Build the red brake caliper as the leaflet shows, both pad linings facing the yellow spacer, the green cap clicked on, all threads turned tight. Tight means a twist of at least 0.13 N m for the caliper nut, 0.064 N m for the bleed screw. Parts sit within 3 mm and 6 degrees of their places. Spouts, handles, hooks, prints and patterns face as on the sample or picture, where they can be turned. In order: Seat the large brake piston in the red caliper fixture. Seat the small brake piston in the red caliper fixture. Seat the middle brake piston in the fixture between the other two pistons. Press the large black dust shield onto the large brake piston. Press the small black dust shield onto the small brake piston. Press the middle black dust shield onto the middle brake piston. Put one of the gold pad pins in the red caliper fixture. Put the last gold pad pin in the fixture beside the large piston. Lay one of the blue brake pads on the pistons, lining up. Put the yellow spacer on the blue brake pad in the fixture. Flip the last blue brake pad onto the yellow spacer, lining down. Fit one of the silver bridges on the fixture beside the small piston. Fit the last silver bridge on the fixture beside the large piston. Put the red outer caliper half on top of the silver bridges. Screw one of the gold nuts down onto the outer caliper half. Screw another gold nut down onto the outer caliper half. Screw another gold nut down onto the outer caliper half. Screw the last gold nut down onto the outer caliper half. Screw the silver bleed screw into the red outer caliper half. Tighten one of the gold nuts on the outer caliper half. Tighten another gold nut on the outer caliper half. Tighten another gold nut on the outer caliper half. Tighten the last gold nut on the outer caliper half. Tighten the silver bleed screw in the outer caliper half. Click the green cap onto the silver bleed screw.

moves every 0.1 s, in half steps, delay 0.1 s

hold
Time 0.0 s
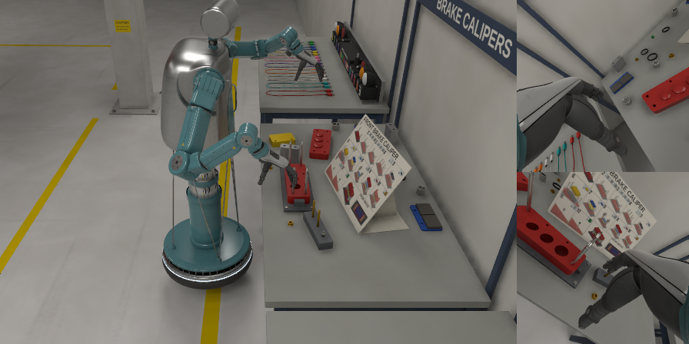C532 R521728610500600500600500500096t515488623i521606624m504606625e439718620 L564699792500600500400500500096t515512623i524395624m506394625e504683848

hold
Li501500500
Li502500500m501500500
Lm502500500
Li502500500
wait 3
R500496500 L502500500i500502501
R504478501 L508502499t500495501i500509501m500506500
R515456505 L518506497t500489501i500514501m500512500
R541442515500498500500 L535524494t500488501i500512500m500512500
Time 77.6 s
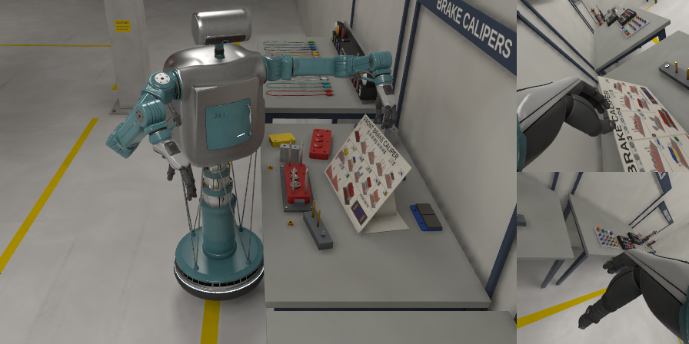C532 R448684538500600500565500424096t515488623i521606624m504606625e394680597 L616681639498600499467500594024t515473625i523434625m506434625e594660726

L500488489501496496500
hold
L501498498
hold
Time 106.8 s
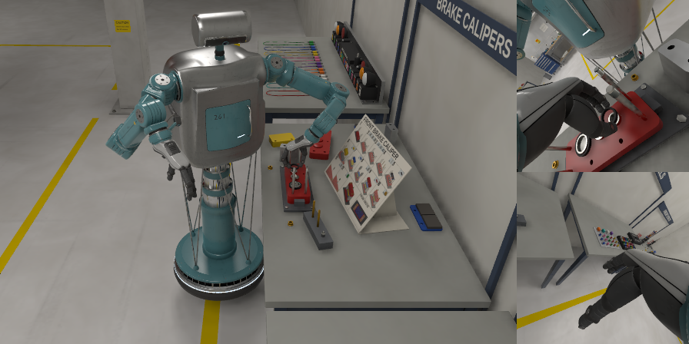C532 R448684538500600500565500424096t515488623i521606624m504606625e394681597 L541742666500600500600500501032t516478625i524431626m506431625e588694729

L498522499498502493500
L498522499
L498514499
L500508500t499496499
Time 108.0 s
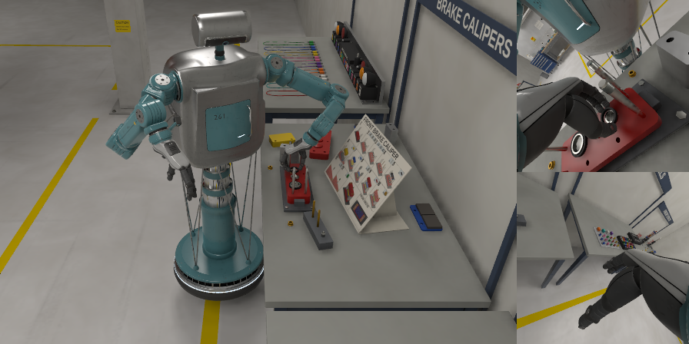C532 R448684538500600500565500424096t515488623i521606624m504606625e394681597 L541746666503600499600497500032t515478625i524431626m506431625e587696729

L500504500
Le503494499
L500502500
hold
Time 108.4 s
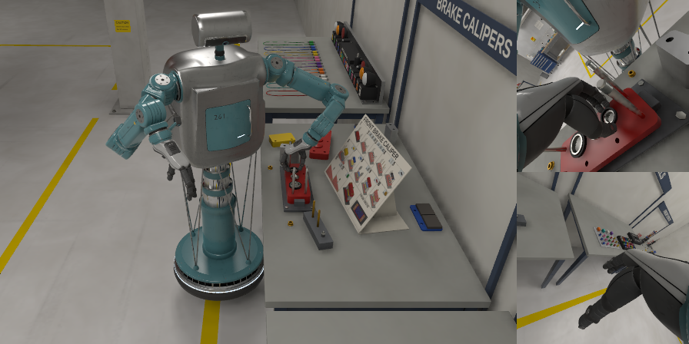C532 R448684538500600500565500424096t515488623i521606624m504606625e394681597 L541746666503600500600497500032t515478625i524431626m506431625e587695729

hold
L500500500t500498500i500501500m500501500
L500498500t500501500i500501500m500501500
Li500499500m500499500
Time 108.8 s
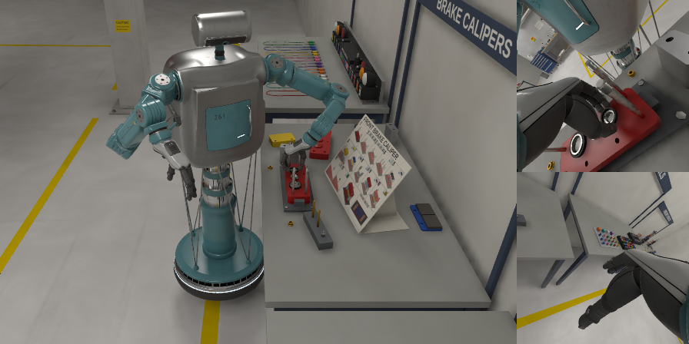C532 R448684538500600500565500424096t515488623i521606624m504606625e394681597 L541746666503600500600497500033t515479625i524431626m506430625e587695729

Lt500502500i500498500m500498500
L500494500499500502500t500502500i500497500m500497500
L500490500500500504500t500502500
L500486500500500504500t501500500i500497500m500498500
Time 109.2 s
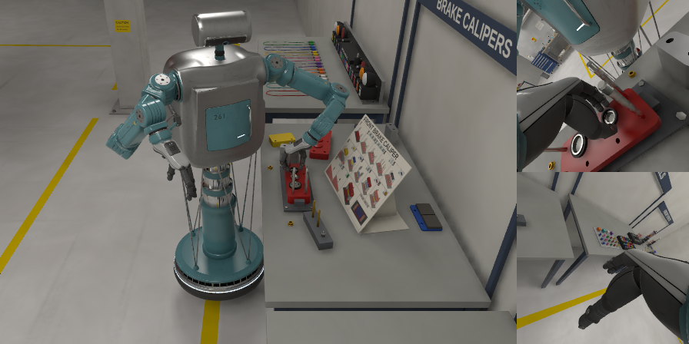C532 R448684538500600500565500424096t515488623i521606624m504606625e394681597 L541745666502600499600498500038t515481625i524428626m506428626e587695729

L503486499500500504500t500499500
Li500499500
L500498500t500499500
hold
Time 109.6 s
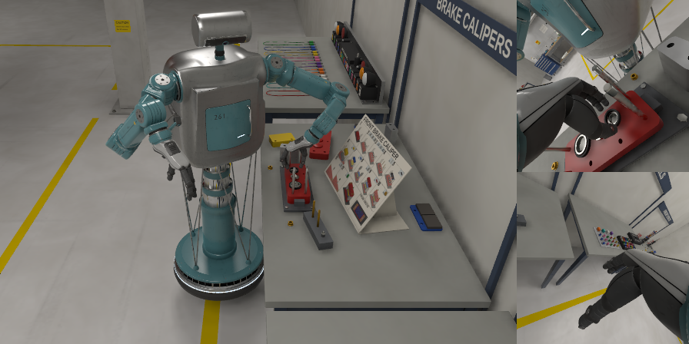C532 R448684538500600500565500424096t515488623i521606624m504606625e394681597 L541743666500600500600500500038t515480625i524426626m506427626e588694729

hold
L503500499t500494500i500506500m500505500
hold
L503500499t500494500i500506500m500505500
Lt500495500i500506500m500506500
Lt500498499i500502499m500502499
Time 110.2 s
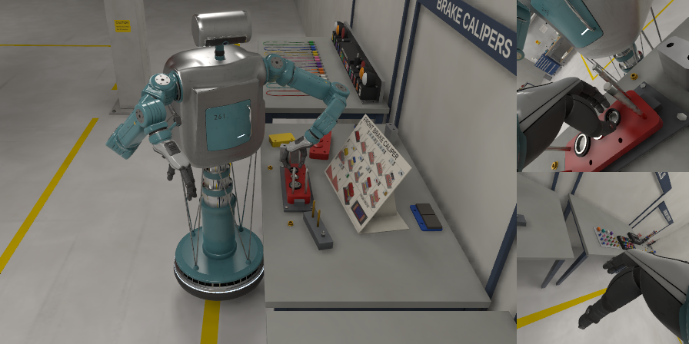C532 R448684538500600500565500424096t515488623i521606624m504606625e394681597 L542743665500600500600500500027t515474625i524433626m506432626e588694729

L500502500t501493499i499504499m500504499
L500508500t500499500i500502500m500501500
L501516498t500495499i500504500m500503500
L501520498t500492498i500505499m500505499
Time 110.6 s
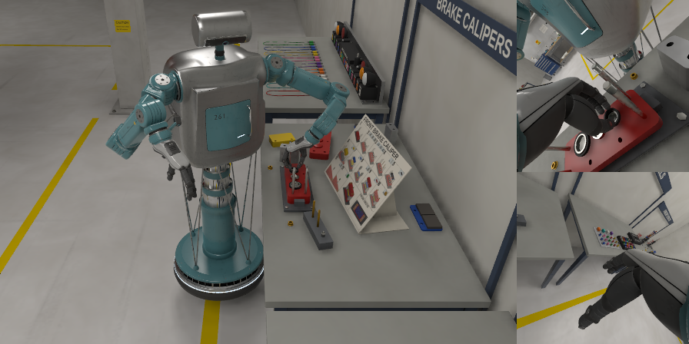C532 R448684538500600500565500424096t515488623i521606624m504606625e394681597 L542744665500600500600500500018t516469624i524437625m506436625e587695729

L503520499t500501500i500499500m500501500
L502522501t500503501m500499501
L500522500i500496501m500497501
L502522501t500504501i500494501m500496501
